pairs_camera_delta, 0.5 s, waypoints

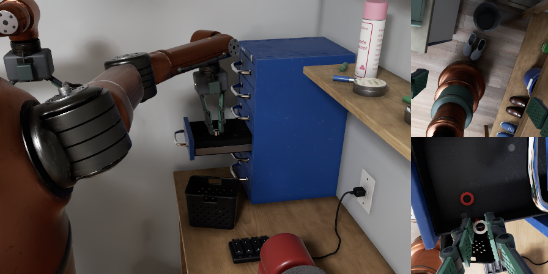R 33 -34 1327, 11 89 45, 97 -20 16, 21. L -405 -32 1035, 2 90 43, 99 -8 12, 138. Camera 823, -2 -90 -44

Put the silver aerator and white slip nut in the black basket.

R: position x=-17 y=+16 z=-61 rotation rx=+1.1 ry=-22.2 rz=-8.6 grip=-6 | L: position x=+0 y=+0 z=+0 rotation rx=+0.0 ry=+0.0 rz=+0.0
